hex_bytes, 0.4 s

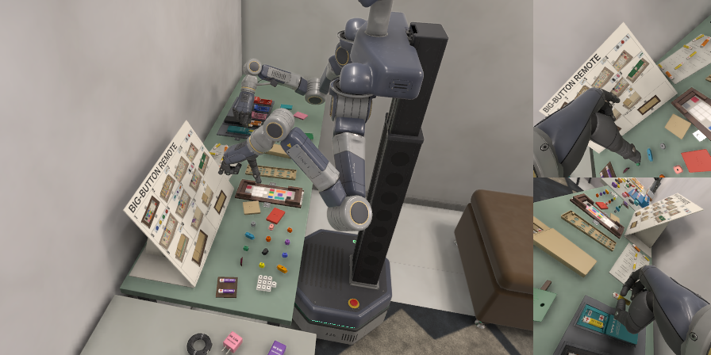R -57 849 1375, -1 100 -3, -26 -3 -96, 0, tips 17 35 106, 19 56 108, 7 45 64, -10 42 58, -22 41 52. L -59 711 877, -1 100 0, 96 1 -29, 72, tips 15 12 123, 15 -106 124, 6 -44 74, -10 -40 66, -22 -39 60. Base. Camera 915, 2 63 77, 100 -3 0

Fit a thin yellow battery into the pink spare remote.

84633F82F8417F5774FFF8008008008008008008008008008008008008008008007FA7FE8028008008003FC800800800800800800800800800800800800800800800800800800
